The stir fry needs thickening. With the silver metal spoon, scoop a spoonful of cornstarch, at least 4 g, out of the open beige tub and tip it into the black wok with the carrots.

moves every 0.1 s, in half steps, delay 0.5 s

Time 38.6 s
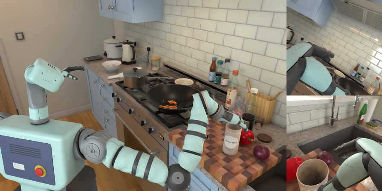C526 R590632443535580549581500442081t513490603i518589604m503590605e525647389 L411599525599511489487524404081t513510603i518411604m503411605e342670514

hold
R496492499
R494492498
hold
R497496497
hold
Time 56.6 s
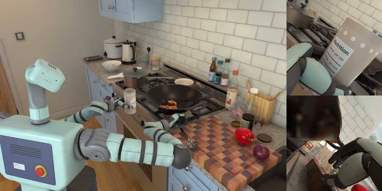C526 R548666504571560537554420528023t512522604i517557605m503557605e530644412 L479649528598521493493499400053t513493604i518429605m503427605e369674505

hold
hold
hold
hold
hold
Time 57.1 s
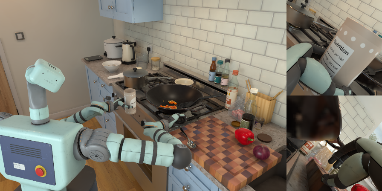C526 R548666504571560537554420528023t512522604i517557605m503557605e530644412 L479649528598521493493499400053t513493604i518429605m503427605e369674505

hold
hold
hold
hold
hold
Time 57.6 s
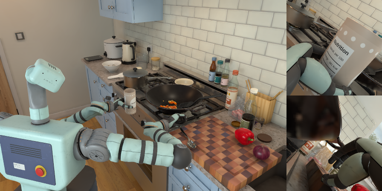C526 R548666504571560537554420528023t512522604i517557605m503557605e530644412 L479649528598521493493499400053t513493604i518429605m503427605e369674505

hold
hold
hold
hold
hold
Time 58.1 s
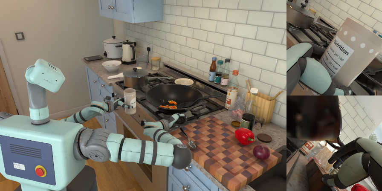C526 R548666504571560537554420528023t512522604i517557605m503557605e530644412 L479649528598521493493499400053t513493604i518429605m503427605e369674505

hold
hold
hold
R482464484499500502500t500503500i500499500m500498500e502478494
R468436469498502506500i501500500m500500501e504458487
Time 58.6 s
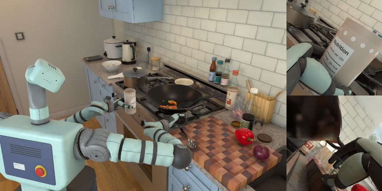C526 R548666504571560537554420528023t512522604i517557605m503557605e530644412 L479649528598521493493499400053t513493604i518429605m503427605e369674505

R474442458496508513500t501508498i500497499m500498499
R488460452493512521500t500501500i500497500m500498500
R501474446490514526500t500505499m500498499
R506484441488516530500t500498501i500501501m500499501
R509488440488518532500t500501500i500500501m500499500
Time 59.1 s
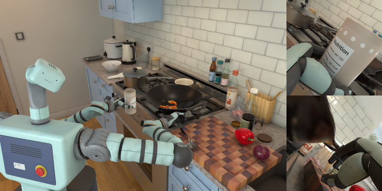C526 R546661502570561536555421528021t512523604i517557605m503556605e530642411 L479649528598521493493499400053t513493604i518429605m503427605e369674505

R508488442488518532500t500497500
R509488440488518532500t500498500i500499500
R511490440488518530500
R512502451490516526500
R510514463494512519500
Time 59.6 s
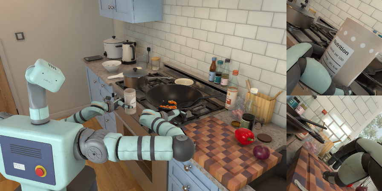C526 R545654488557578523574438526015t513527604i518555605m503554605e530627403 L479649528598521493493499400053t513493604i518429605m503427605e369674505

R507530479497506510500
R504542493 L496496499
R504538499
R506532500
R506524500
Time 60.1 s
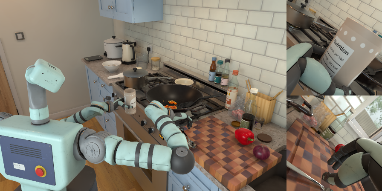C526 R547655473536593508591463519016t513525604i518554605m503554605e528632394 L479649528598521493493500400053t513493604i518429605m503427605e369674505

R504516499
R501508498
hold
hold
Rt500499501
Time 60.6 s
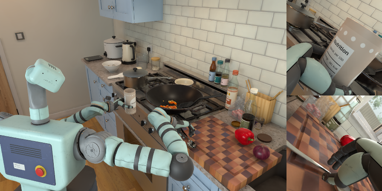C526 R549665472534594507592466517016t513525604i518554605m503554605e527638391 L479649528598521493493499400053t513493604i518429605m503427605e369674505

Rt500501501i500497500m500498501
Rt500503500i500495500m500496500
Rt500504500i500495500m500495500
R498498499t500505500i500494500m500494500
Ri500494500m500495500
Rt500504500i500494500m500495500
Rt500504500i500495500m500495500
